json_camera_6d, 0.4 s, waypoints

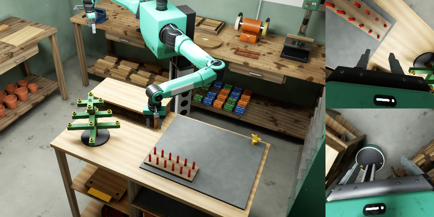R -499 -566 2218, -2 78 62, -41 -58 71, 110. L -44 92 1632, -3 78 62, -100 -6 2, 50. Base. Camera 1319, 2 -78 -62
{"right": {"position": [-0.499, -0.566, 2.218], "rotation": [-0.913, 0.240, -0.331, -0.408, -0.576, 0.708], "gripper": 0.110}, "left": {"position": [-0.044, 0.092, 1.632], "rotation": [-0.054, 0.621, -0.782, -0.998, -0.058, 0.024], "gripper": 0.050}, "base": [0.000, 0.000, 0.000]}

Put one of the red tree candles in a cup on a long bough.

{"right": {"position": [-0.498, -0.566, 2.217], "rotation": [-0.913, 0.238, -0.332, -0.408, -0.577, 0.707], "gripper": 0.110}, "left": {"position": [-0.044, 0.192, 1.712], "rotation": [-0.055, 0.622, -0.781, -0.998, -0.057, 0.024], "gripper": 0.028}, "base": [0.000, 0.000, 0.001]}
